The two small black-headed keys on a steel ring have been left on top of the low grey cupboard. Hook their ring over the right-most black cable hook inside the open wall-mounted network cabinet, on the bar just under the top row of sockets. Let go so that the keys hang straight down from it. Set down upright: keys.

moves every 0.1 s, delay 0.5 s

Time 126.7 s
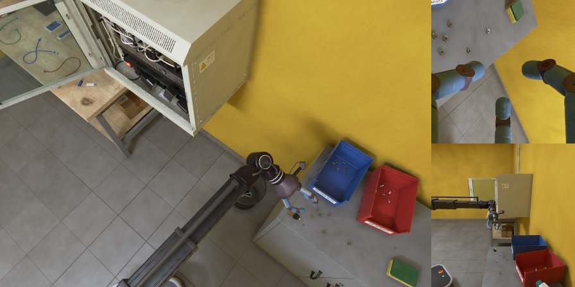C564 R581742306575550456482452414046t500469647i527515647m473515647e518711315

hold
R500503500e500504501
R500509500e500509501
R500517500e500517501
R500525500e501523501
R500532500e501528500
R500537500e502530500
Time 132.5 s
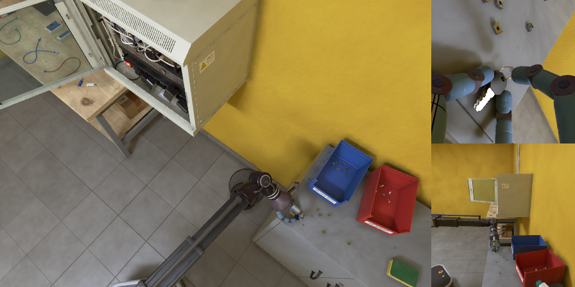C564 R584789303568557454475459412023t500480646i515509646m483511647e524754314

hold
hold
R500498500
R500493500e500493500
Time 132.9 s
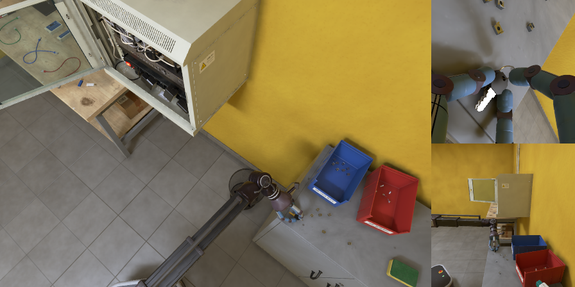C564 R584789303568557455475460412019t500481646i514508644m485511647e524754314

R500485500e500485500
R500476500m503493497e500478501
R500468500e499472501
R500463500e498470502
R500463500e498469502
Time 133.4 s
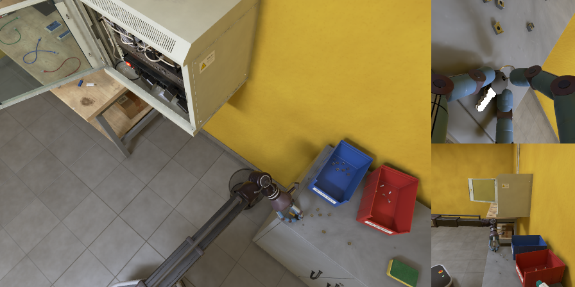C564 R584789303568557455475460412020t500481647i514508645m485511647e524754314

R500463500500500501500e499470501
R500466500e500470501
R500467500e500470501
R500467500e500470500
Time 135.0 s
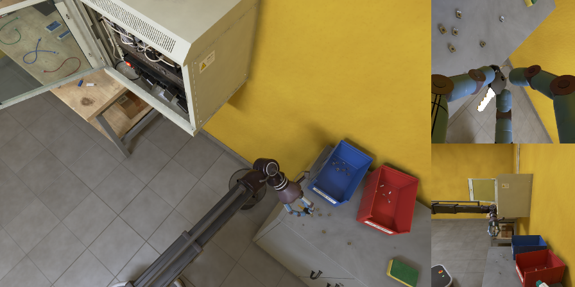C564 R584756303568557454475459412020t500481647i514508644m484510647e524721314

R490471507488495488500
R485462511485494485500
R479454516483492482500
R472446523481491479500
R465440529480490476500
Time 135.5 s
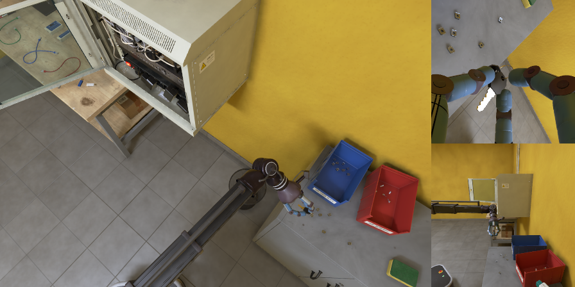C564 R584755303569556454475459412019t500481647i513508644m485510647e523721314

R459437534480490475500
R455438537481490475500
R452440540483490476500
R449443541486489476500
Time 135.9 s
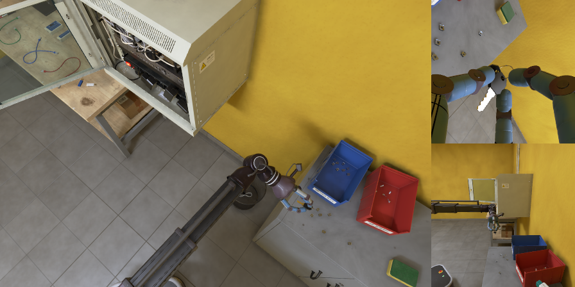C564 R580744306579537452474449418019t500481647i513508644m485510647e515721317

R447446541489489475500
R445448541493488475500
R443451541497488475500
R441453542499486475500
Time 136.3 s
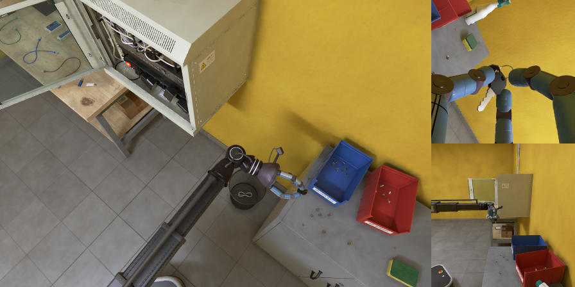C564 R568724316590505457468440426019t500481647i513508644m485510647e498721323

R439456541501485475500
R437458540501485476500
R435460538501485477500
R434463537499486478500
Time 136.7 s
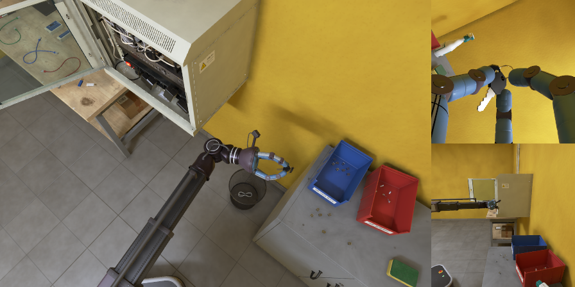C564 R554708328592479467462440430019t500481647i513508644m485510647e482721327

R432465536497487479500
R430467535495489479500
R427468530494492478500
R425469526494496477500
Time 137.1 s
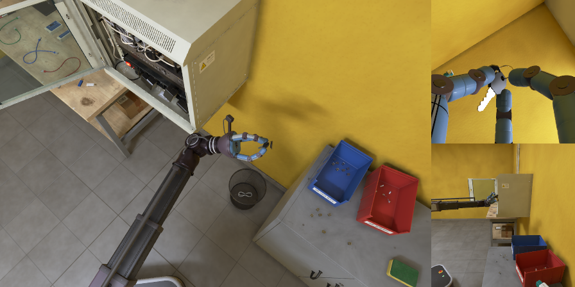C564 R532691343586452483457452423019t500481647i513508644m485510647e468721331

R423470520494500476500
R422472516494503476500
R420475513495506477500
R421479512495508478500
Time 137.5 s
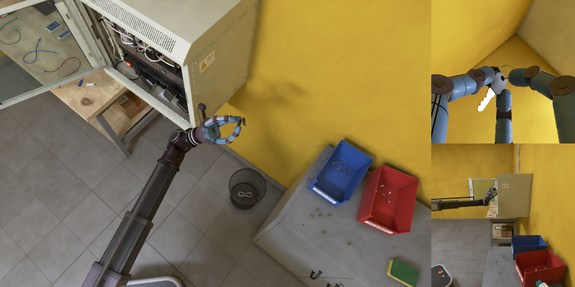C564 R511679355574433495459460418019t500481647i513508644m485510647e456721335

R426486519491512484500t500506498m504493498
R435494528486516491500
R449501535480520497500
R461505539477522500500
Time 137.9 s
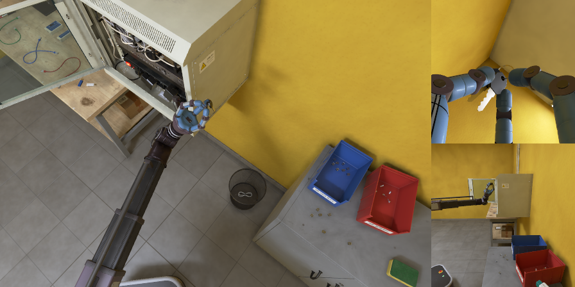C564 R486669362555416502451466419019t500481647i513508644m485510647e444721337

R472507539475524500500
R477509538475525500500
R479510535475526500500
R481512532477527502500
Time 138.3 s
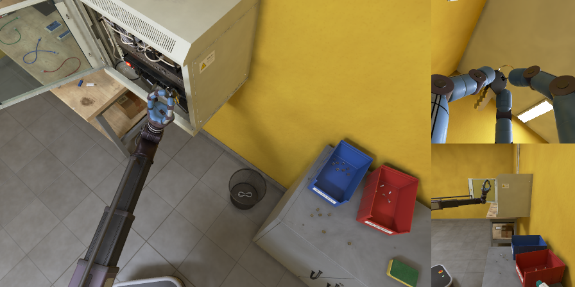C564 R461664368538408505437470429019t500482647i513508644m484510647e432721341

R487515529478527504500
R494519527479527508500
R502524526479525511500
R508527525480522513500m506493496
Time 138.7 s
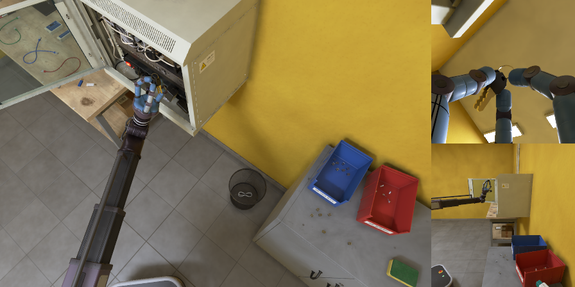C564 R450666380541411518422455457019t500482647i513508644m484510648e421721345

R512529522481519514500
R513528520483515514500
R512526516486512512500
R511522513489509510500
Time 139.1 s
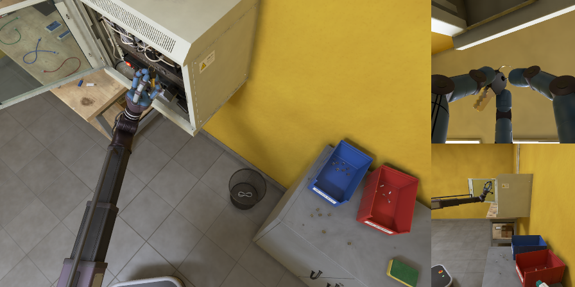C564 R445670390551418526416446494019t500482647i513508644m484510648e411721350

R508517509492506508500
R505512506494504506500
R503507504
hold
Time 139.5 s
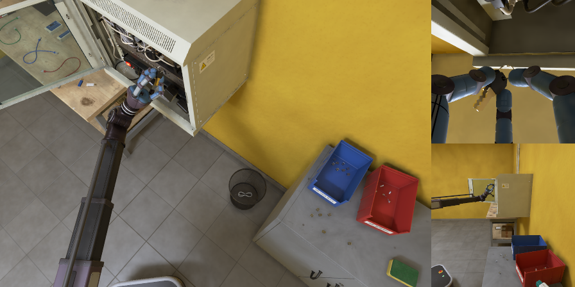C564 R448678397566431528425437522019t500482647i513508644m484510647e405721356

hold
hold
hold
R502501502
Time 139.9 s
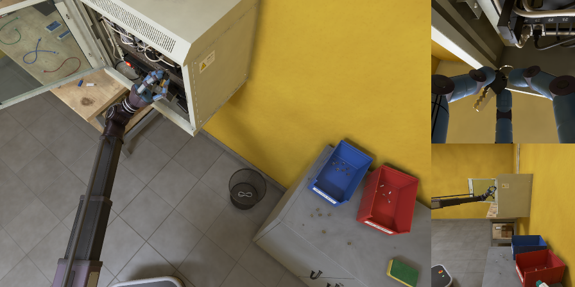C564 R452685401577443529436433537019t500482647i513508644m485510647e403721359

R504502505499501501500
R505502507
R506502508
R506502508499500501500
R506502508
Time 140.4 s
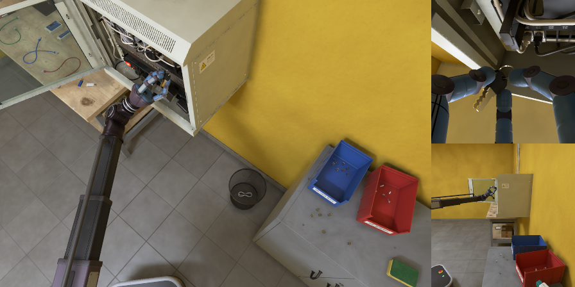C564 R453686402578445529437432539019t500482647i513508644m485510647e403721359

R506502508
R506501507499500500500
R505501506
R504501505
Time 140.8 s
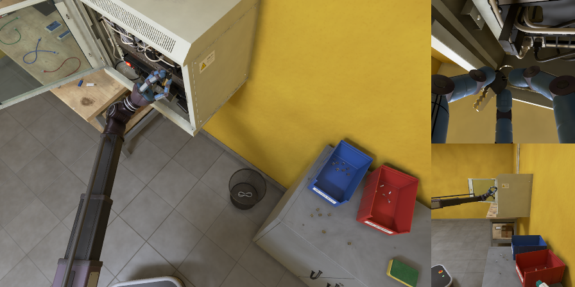C564 R454687404579445529438432540019t500482647i513508644m485510647e404721361

R503501503499500500500
R502503501499500501500
R501504500498500502500
R500506500497500502500
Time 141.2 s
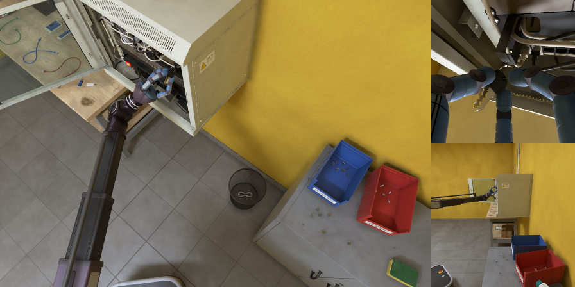C564 R456688406579446530439432540019t500482647i513508644m485510647e405721363

R499507500496500503500
R499509499496500503500
R499510498495500504500
R499510498495500504500
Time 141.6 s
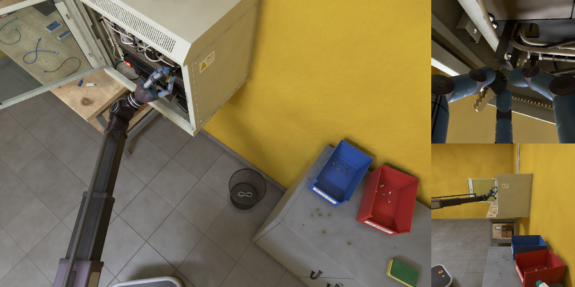C564 R457688408579447530439432541019t500482647i513508644m484510647e406721364

R499507499
hold
hold
hold
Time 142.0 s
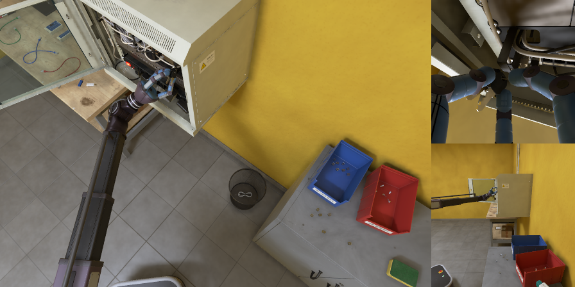C564 R457690407581450532441432544019t500482647i513508644m485510647e405721363

hold
R500500501t500504498m503494498
R501500502t500501499m501498499
Rt500499500m499500500
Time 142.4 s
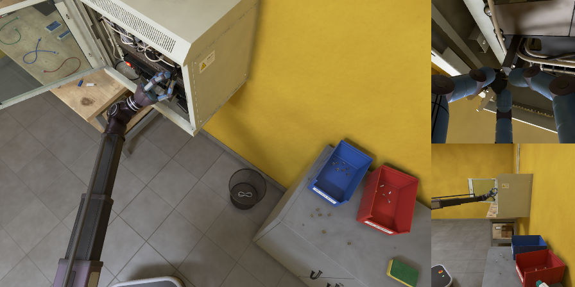C564 R456693407582454534443432547019t500482647i513508644m485510647e404721361

R500500502500500501500t500499500i501501500m499501500
R497502501499500501500t500498500i502501500m498501500
R495503500498500502500t500498500i503502500m498501500
R492506499497500502500t500495500i506503501m495502500
R490507499496500503500
R487510499496500504500i505503502
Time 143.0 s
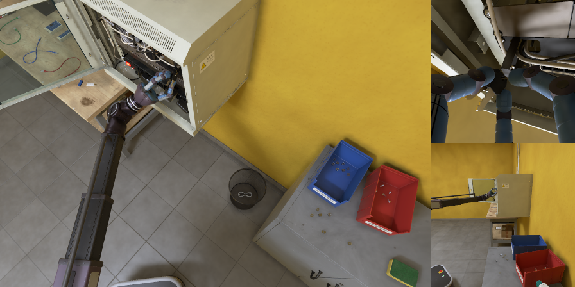C564 R457693408582454534443432547020t500481647i513508644m484511647e405721362

R485511498495500504500m499500499
R485513496494500505500i502501501
R485513496494500505500
R485511500495500504500
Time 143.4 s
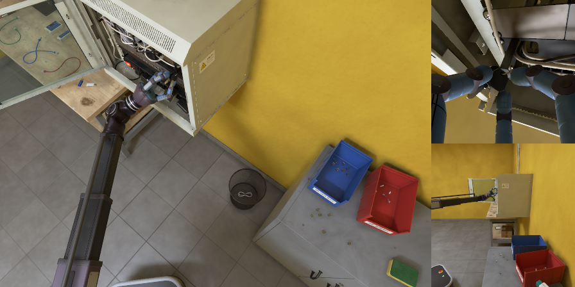C564 R455694408583457535444432548026t500478647i516509645m481512647e403721362

R487508504496500503500
R491504505
hold
hold
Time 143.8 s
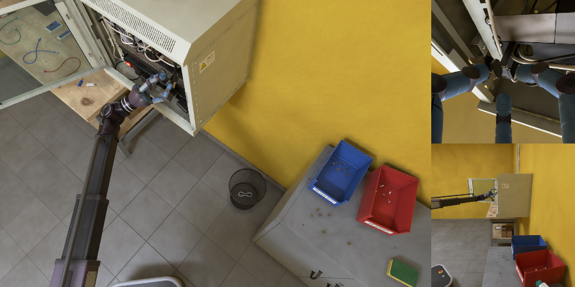C564 R452697407585461537447432551033t500475647i520512646m479513647e398721360

hold
R500500500
hold
hold
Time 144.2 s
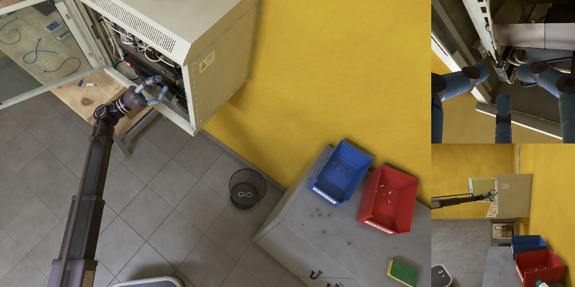C564 R447700407586467539450433555033t500475647i521512646m479513646e394721359

R503499512501500499500
R506497523
R511496530502500498500
R515496529
R517497519
R517498510
R515499501
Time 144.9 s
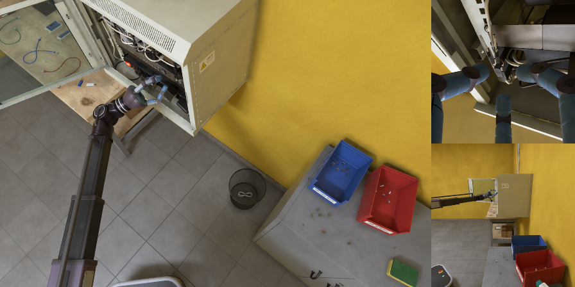C564 R447700408586467539450433555033t500475647i521512646m479513646e394721360

R514500495
R512500492
R511500492
R507500493
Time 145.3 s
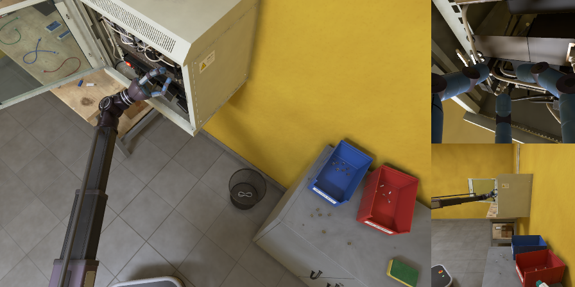C564 R450699416586465538449433554033t500475647i521512646m479513646e397720369

hold
R497500497
R491501498
R482503493499500501500
